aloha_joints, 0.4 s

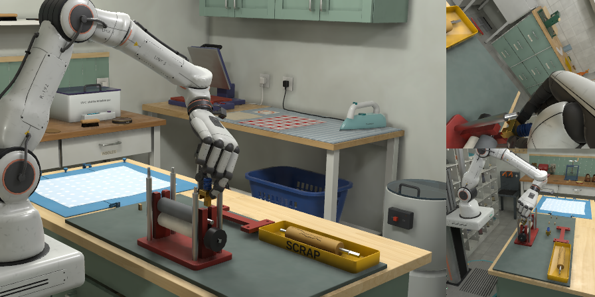R joints -3 22 97 -68 102 67, 537 -108 203, -34 -1 -94, -1 -100 1, 8, tips 21 46 176, 22 88 178, 9 64 89, -15 61 79, -31 59 72. Torso joints 578. Base. Camera -561 -1324 660, 67 71 -21, 73 -68 1
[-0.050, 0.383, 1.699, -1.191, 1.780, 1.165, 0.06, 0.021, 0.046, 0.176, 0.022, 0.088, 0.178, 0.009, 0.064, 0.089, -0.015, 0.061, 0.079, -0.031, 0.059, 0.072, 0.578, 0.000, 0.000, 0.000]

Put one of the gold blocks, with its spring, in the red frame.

[-0.072, 0.399, 1.716, -1.226, 1.777, 1.218, 0.00, 0.024, 0.064, 0.170, 0.025, 0.071, 0.172, 0.009, 0.064, 0.090, -0.015, 0.062, 0.079, -0.030, 0.059, 0.072, 0.578, 0.000, 0.000, 0.000]
